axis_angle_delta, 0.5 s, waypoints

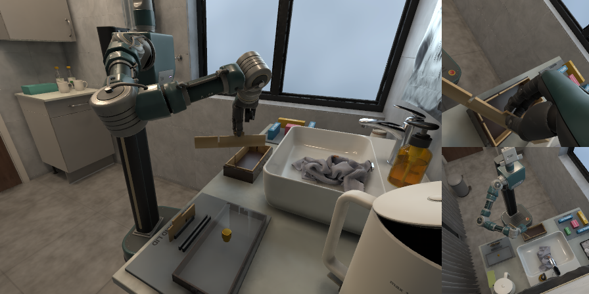R 462 -207 186, -1 1 -100, -27 96 1, 0, tips 15 39 124, 24 54 126, 6 54 125, -9 38 59, -21 40 53. Base. Camera 556 -849 426, -21 88 -42, 97 23 0

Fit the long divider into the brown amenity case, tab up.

position: 1.8 9.2 -0.4; rotation: 0.00 0.00 1.00 36.2; thumb: 0.1 1.2 -0.4; index: -0.1 -0.7 -0.3; middle: 0.0 -0.4 -0.2; ring: 0.0 0.0 0.1; little: 0.0 0.0 0.0
base: 0.0 0.0 0.0
